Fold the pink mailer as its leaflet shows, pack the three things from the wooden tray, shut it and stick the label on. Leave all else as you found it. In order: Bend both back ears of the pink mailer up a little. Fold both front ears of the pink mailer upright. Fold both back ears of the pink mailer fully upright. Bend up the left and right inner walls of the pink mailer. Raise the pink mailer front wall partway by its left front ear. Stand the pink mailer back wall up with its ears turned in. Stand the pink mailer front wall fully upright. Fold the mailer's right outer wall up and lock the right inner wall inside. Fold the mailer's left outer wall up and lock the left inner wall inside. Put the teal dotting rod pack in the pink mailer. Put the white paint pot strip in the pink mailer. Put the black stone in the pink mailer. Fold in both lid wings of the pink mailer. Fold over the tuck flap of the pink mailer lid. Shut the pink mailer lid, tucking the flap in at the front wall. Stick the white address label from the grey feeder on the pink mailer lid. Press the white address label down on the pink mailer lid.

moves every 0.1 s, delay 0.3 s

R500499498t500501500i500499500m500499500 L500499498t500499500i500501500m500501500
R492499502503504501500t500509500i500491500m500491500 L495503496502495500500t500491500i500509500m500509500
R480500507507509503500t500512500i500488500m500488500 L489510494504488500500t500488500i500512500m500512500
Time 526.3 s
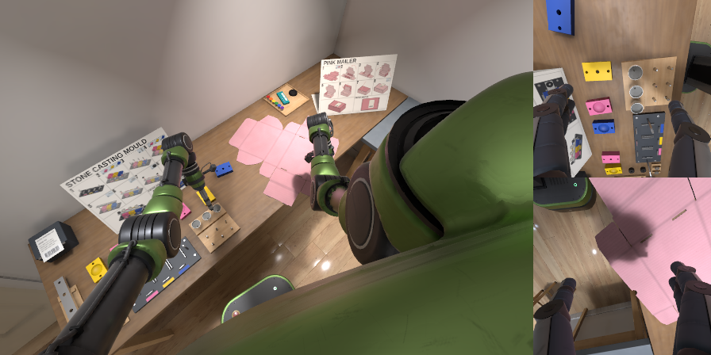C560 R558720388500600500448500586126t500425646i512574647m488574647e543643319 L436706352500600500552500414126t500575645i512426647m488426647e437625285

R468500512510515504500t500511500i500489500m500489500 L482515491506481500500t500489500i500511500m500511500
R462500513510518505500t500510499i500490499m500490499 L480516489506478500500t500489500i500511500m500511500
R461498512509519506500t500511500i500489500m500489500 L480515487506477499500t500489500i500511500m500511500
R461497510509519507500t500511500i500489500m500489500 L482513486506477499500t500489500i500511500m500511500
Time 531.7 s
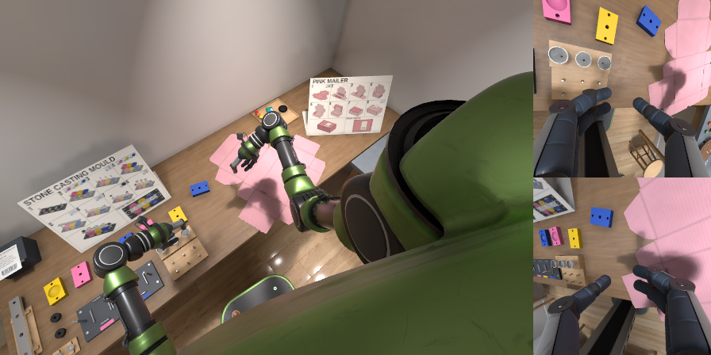C560 R474697375462592488571537560030t500476645i512523647m488523647e531648309 L422698309517592536569463562029t500524645i512477646m488477646e452655209

B513430513
B513432513
B512434513
B512437513
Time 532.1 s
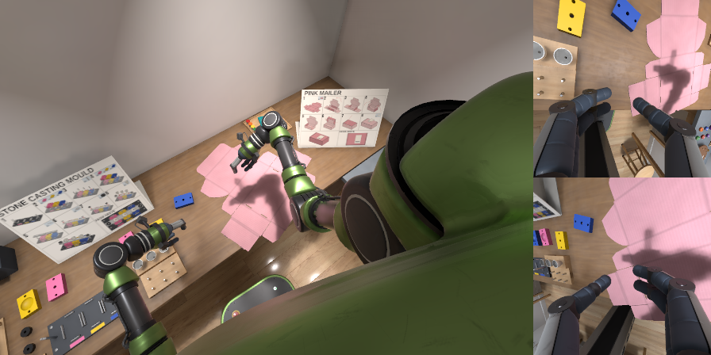C560 R473697375462592487571537560030t500476645i512523647m488523647e530648309 L422697309517592536569463562029t500524645i512477646m488477646e452655208

B511440512
B511444511
B510448510
B509453509
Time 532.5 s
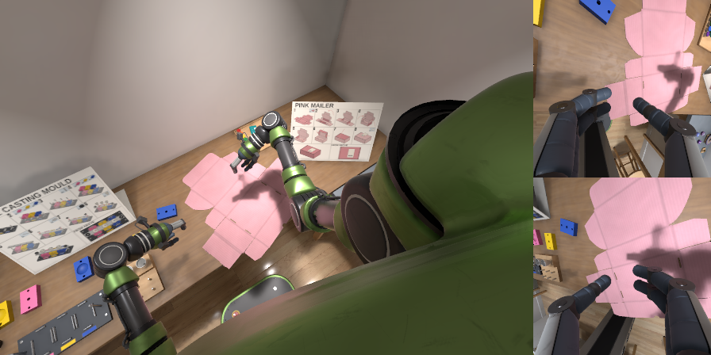C560 R473698374462592487571537560030t500476645i512523647m488523647e530648309 L422697309517592535569463562029t500524645i512477646m488477646e451655208

B507459508
B506466506
B505472505
B504478504
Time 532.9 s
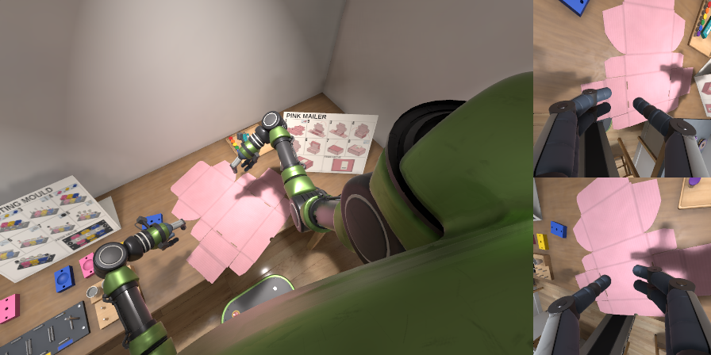C560 R473698374462592487571537560030t500476645i512523647m488523647e530648308 L422697309517592535569463562029t500524645i512477646m488477646e451655208

B503485503
B501492502
hold
hold
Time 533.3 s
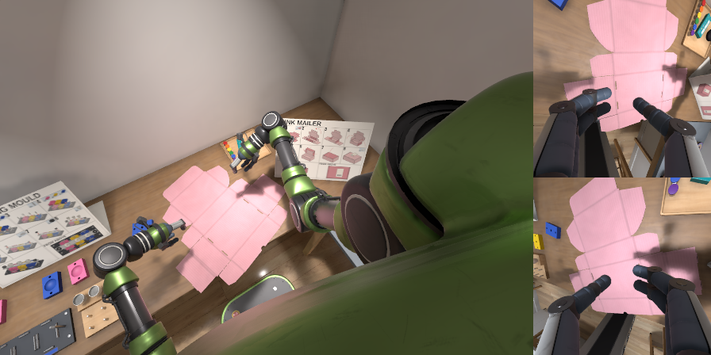C560 R473698374462592487571537560030t500476645i512523647m488523647e530648308 L422697308517592535569463562029t500524645i512477646m488477646e451655208

hold
hold
hold
hold
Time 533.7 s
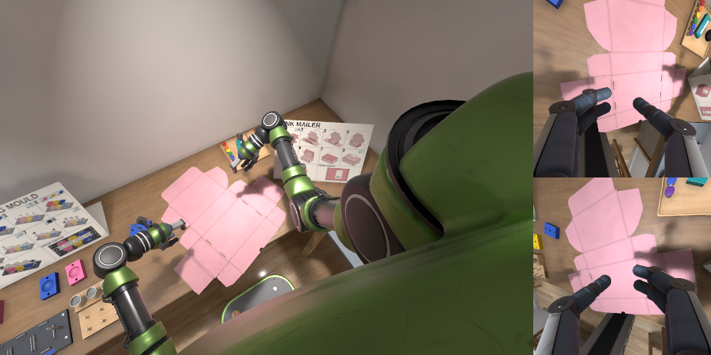C560 R473697374462592487571537560030t500476645i512523647m488523647e530648308 L422697309517592535569463562030t500524645i512477646m488477646e451655208

R501501499 L501501500
R500507499e500507501 L500507499e500507501
R500515498e500516501 L500515498e500516501
R500524498e500523501 L500524498e500524501
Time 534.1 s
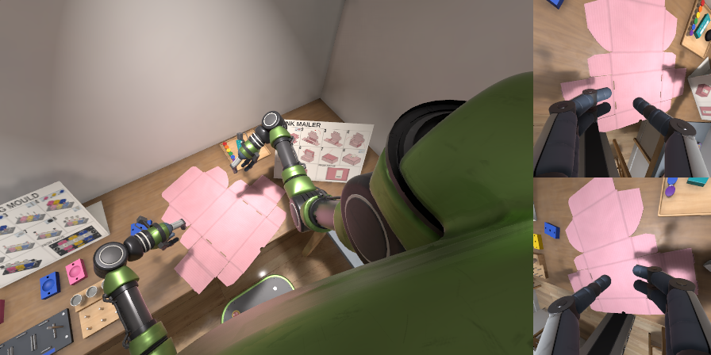C560 R473697375462592487571537560030t500476645i512523647m488523647e530648309 L422697309517592536569463562030t500524645i512477646m488477646e452655208

R500530499e500526501 L500531499e500526501
R500531499e500526501 L500531499e499526501
R500528499e500526501 L501529499e499526501
R501526499e500526501 L501525499e500526501
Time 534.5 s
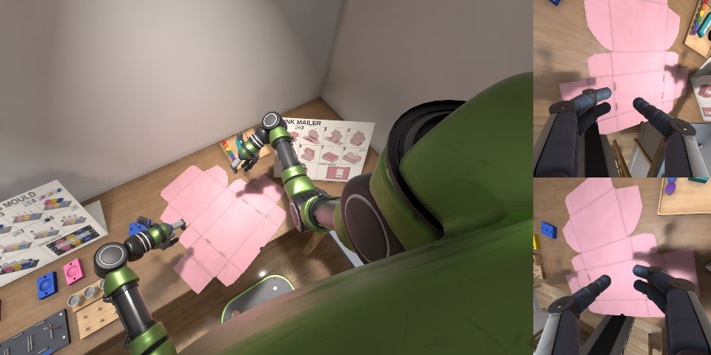C560 R473698375462592488571537560030t500476645i512523647m488523647e530648309 L422698309517592536569463562030t500524645i512477646m488477646e452655208

R501525499e500526501 L501525499e500526501
R501525499e500526501 L500525499e499526501
R500524499e500526501 L500525499e499526501
R500521499e500526501 L500521499e499526501
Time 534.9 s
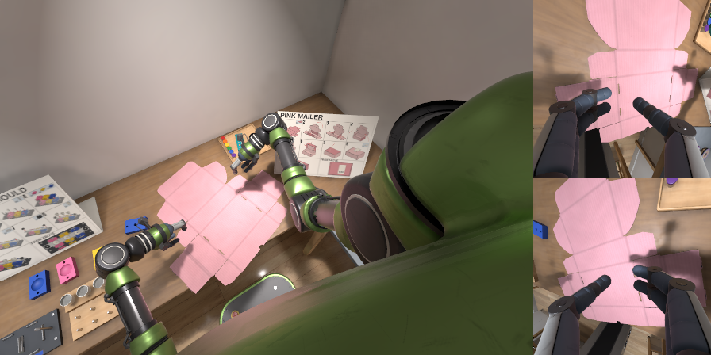C560 R473699374462592487571537560030t500476645i512523647m488523647e530648309 L422699309517592535569463562030t500524645i512477646m488477646e452655208

R500514499e500522501 L500514499e499522501
hold
hold
hold
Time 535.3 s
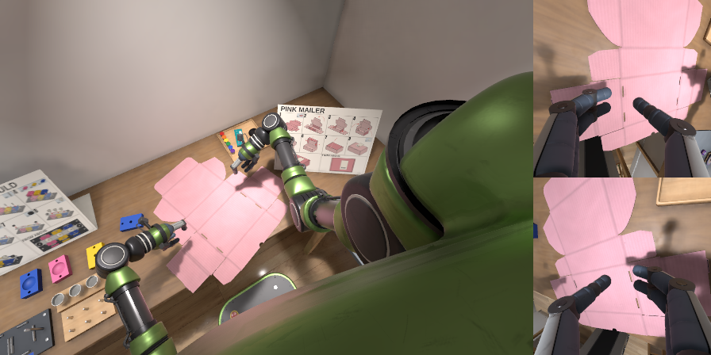C560 R473699375462592488571537560030t500476645i512523647m488523647e530648309 L422699309517592536569463562030t500524645i512477646m488477646e452655208

hold
hold
hold
R500512497498500499500 L504513502498500498500
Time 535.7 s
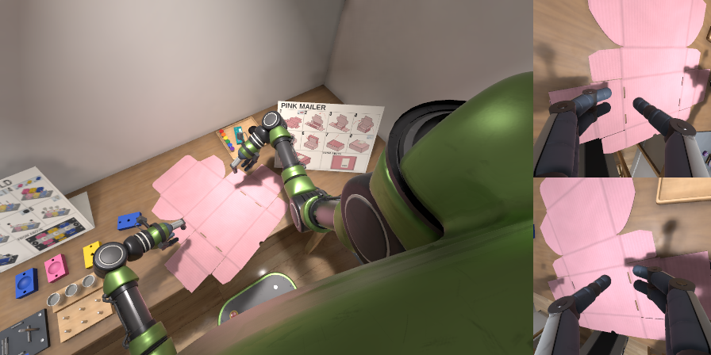C560 R473697375462592487571537560030t500476645i512523647m488523647e530648309 L422697309517592535569463562030t500524645i512477646m488477646e452655208

R500525494496500497500 L509526504496500496500
R501536491495500496500 L512537505495500495500
R501539490494500495500 L513539506495500495500
R501539490494500495500 L513539505495500494500
R500537491495500495500 L512537505495500494500
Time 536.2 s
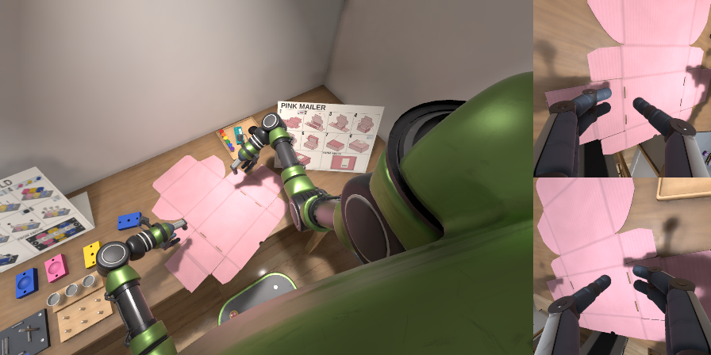C560 R473701374463592486571538559030t500476645i512523647m488523647e530647310 L423701310519592534569463563030t500524645i512477646m488477646e451655209

R500530493497500497500 L508530503
R501523496 L504523501
R501515498 L501516500
R501511499500500500500 L501511499
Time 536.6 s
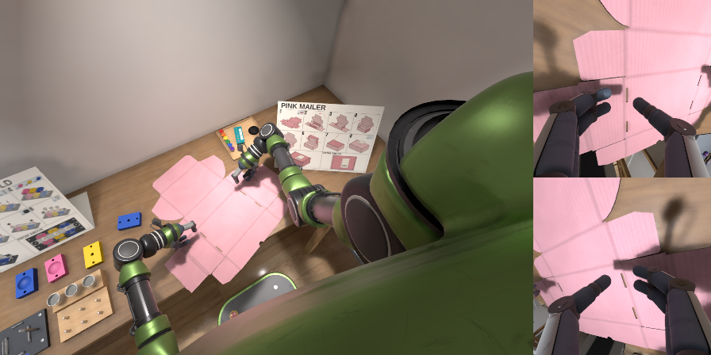C560 R474714371469593479573538556030t500476645i512523647m488523647e528646313 L428714312525593528566463565030t500524645i512477646m488477646e448655213

L501507499
R500503499
hold
hold
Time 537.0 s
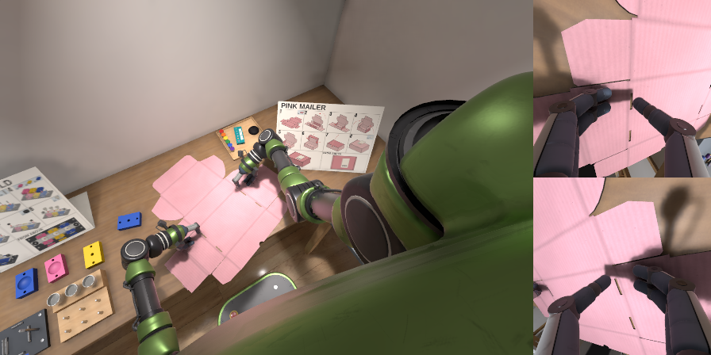C560 R474721370470593478574537556030t500476645i512523647m488523647e528644315 L429721312527593526566463565030t500524645i512477646m488477646e447655214

R499502497500501500500m500502501 L497502500500501500500i500498501m500498501
R498502495i500502501 L493502501500502500500
R498501491500502500500 L485502503500504500500
R497501487499503500500 L479501505500506500500i500496502m500496502
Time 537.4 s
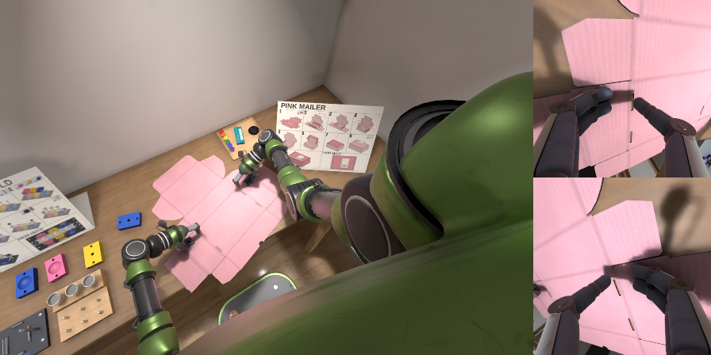C560 R474722370470593478574537556029t500476645i512522646m488522646e527644316 L429722312526593527566463565028t500524645i512478646m488478646e447655215

R496502483499503500500i500502502m500503502 L474501506500508500500m500495502
R495502482499504500500i500503502 L472501507500508500500i500494502m500494502
R495502480 L472501507500509500500
R495503479499504500500 L472501508500509500500i500493502m500493502
